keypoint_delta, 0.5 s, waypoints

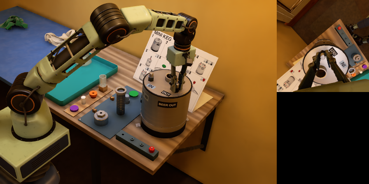R 194 766 1082, 1 100 1, -87 1 -48, 22. Base. Camera 1813, 3 60 80, 100 -5 0

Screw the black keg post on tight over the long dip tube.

R500499501486500459513500531 B500500500
